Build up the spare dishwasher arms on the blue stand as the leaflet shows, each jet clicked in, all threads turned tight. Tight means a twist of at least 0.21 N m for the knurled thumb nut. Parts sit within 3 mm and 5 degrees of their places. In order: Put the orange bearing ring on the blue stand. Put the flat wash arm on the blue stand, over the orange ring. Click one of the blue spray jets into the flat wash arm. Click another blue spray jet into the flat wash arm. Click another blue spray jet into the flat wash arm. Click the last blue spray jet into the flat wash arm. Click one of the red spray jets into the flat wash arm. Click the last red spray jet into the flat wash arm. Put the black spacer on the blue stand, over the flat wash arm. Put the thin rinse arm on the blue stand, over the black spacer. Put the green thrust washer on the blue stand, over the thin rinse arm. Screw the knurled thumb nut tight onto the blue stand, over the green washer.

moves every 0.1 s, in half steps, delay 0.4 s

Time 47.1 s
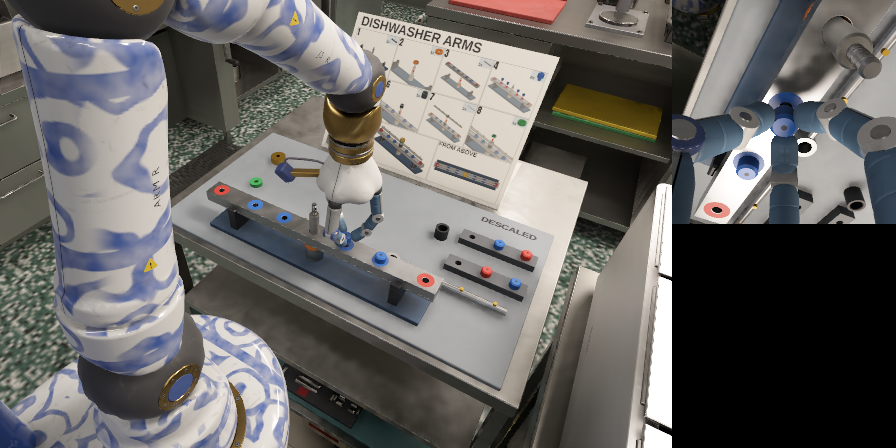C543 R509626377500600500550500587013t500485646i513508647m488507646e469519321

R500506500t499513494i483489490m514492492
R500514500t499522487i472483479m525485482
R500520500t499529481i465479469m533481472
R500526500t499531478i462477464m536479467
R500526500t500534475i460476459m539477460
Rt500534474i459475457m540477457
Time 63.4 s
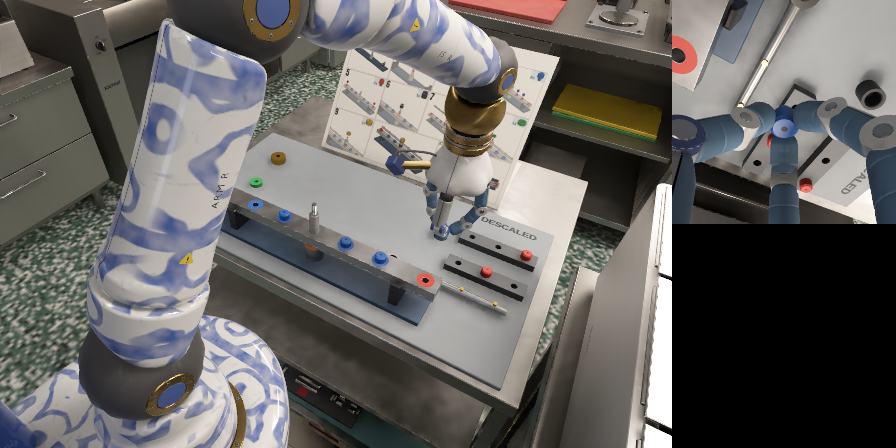C543 R544621379501600500550499587013t500485646i513507646m488507646e485525332

R394482529
R394484529
R394488529
R394494529
R394498531
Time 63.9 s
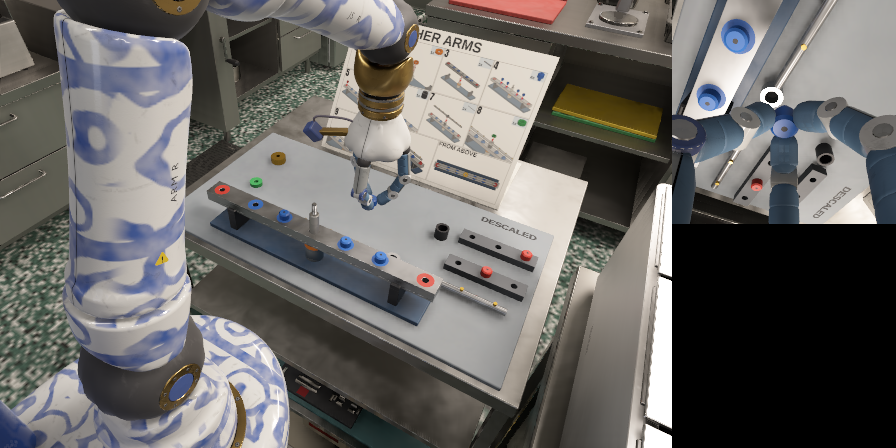C543 R516614387501600500550499587013t500485646i513507646m488507646e471520325

R396508531
R398524529
R422538521
R459544512
R486536503
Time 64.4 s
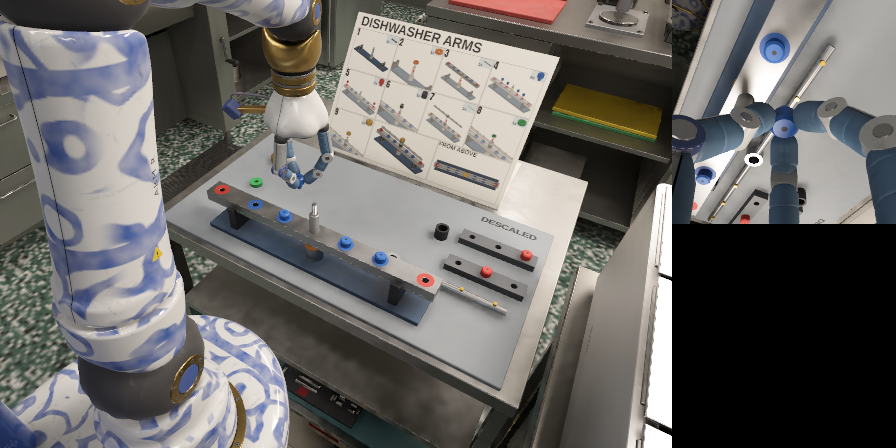C543 R486611395501600500550500587013t500485646i513507646m488507646e464519322

R496520502
R498508500
hold
hold
hold
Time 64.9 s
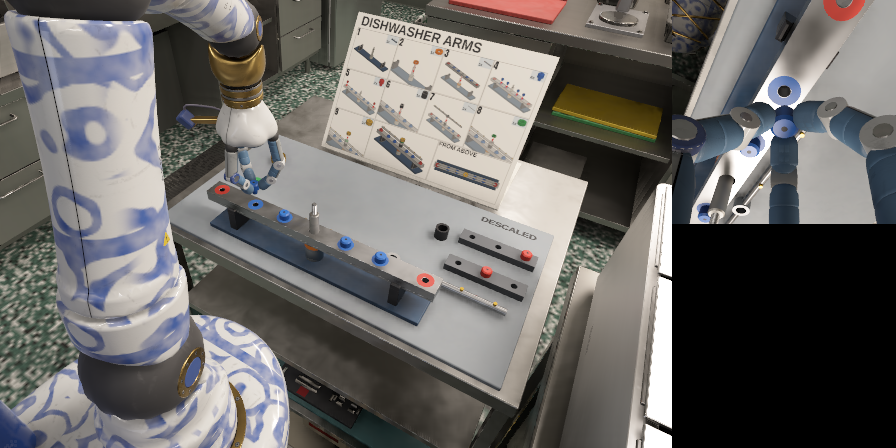C543 R469620400500600499550500587013t500485646i513507646m488507646e463520328

R502516500
R502532498
R502532500
R500524498
R500514500
hold
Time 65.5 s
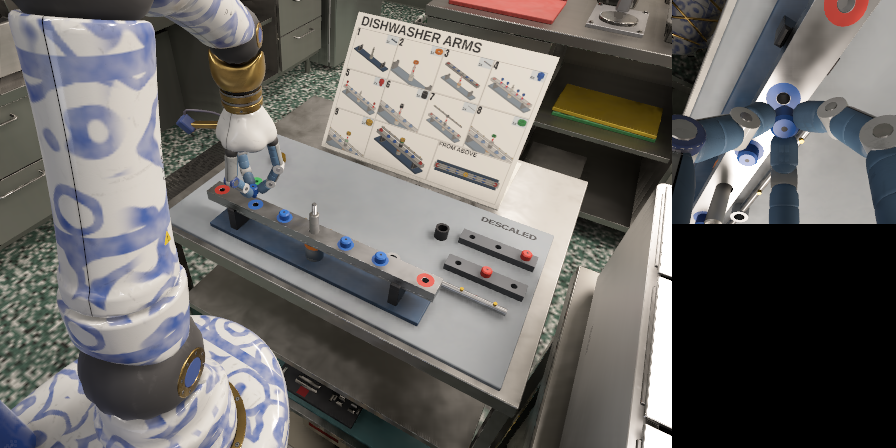C543 R469623400500600500550500587013t500485646i513507646m488507646e463520329

Rm509494495
hold
Rt500511494i486492492m514492492
Rt500523486i473485480m527484479
Rt500533475i461478462m539478461
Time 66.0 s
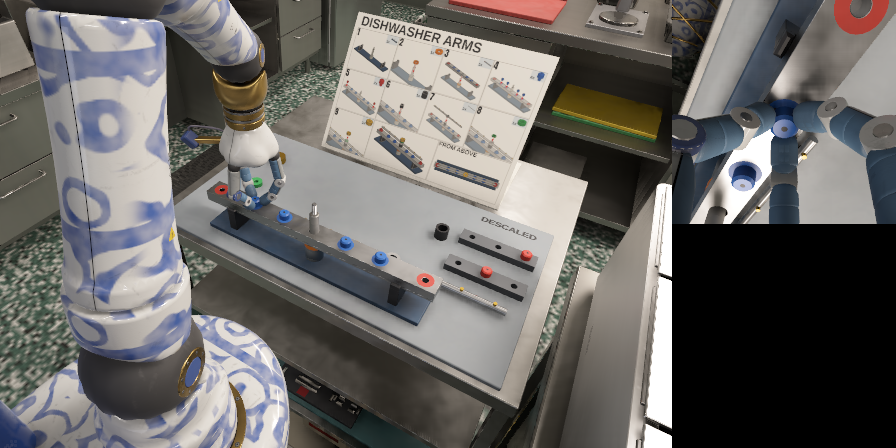C543 R469628400500600500550500587013t500485646i513507646m488507646e464521332

R500506500t500534473i460477458m540477457
R500514500m539477458
R500520500
R500528500t500533475
R500528500i461477460m539477458
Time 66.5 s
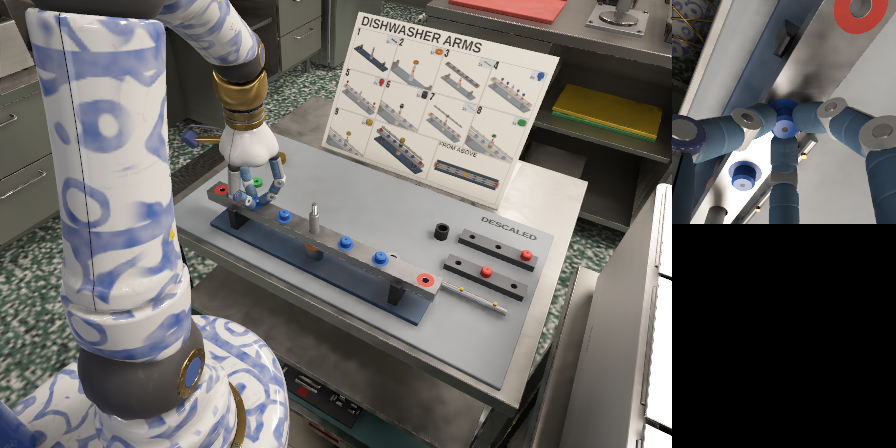C543 R469628400500600500550500587011t500487645i513507645m489506646e464521332

R500526500
R500516500
R500504500
R500498500
R500494500
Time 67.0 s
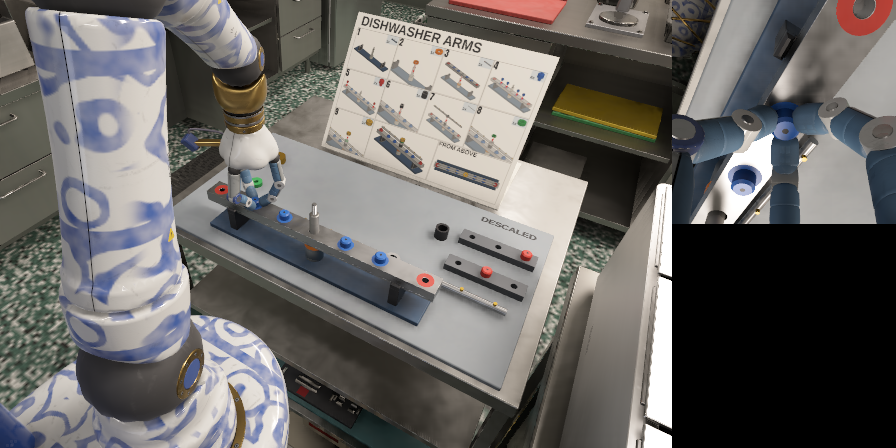C543 R469629400500600501550499587010t500487644i512508644m490506644e464521332

R500492500
hold
hold
hold
R500500500t500518490i476486484m524486483
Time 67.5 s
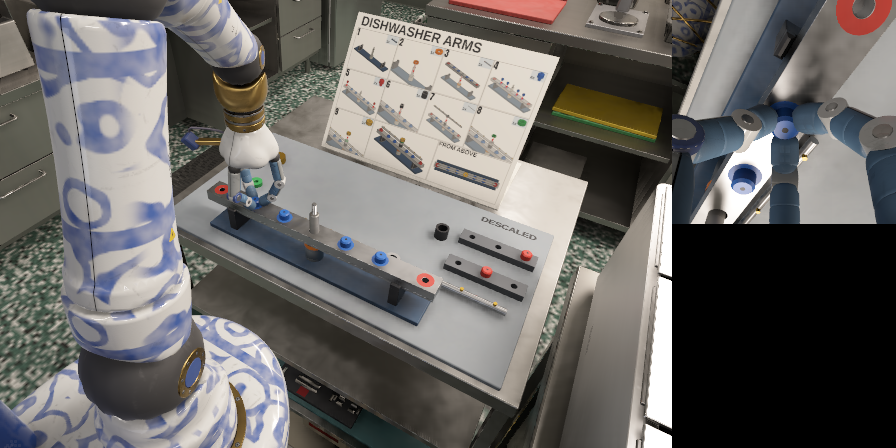C543 R469629400500600500550500587010t500487644i512507645m490506645e464521332

R500502500t500501500i499500500m501500500
R500502500t500499500i501500500m499500500
Rt500499499i501501499m499501499
Rt500499499m499500499
Rt500498499i501501499m499501499
Rt500495500i504502500m494504500
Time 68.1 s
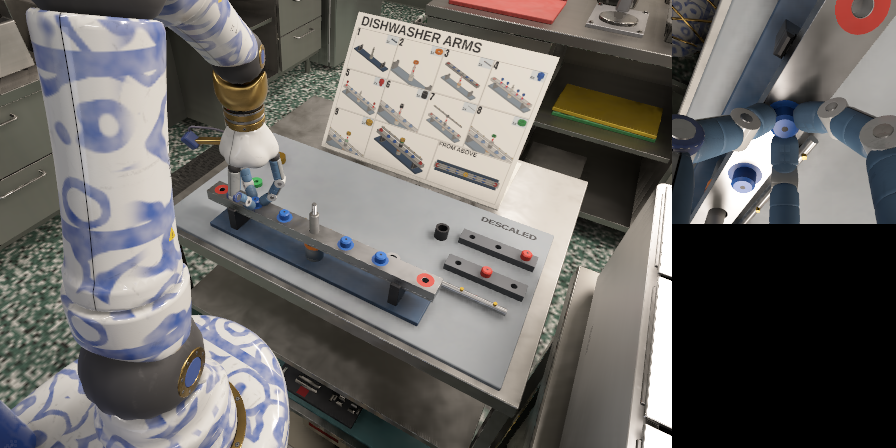C543 R469629400500600500550500587013t500485645i514508646m489507646e464521332

R500496500t500493501i505503501m493504501
R500484500t500496501
R500472500t500498501i502501501
R500478500
Rt500499501
hold
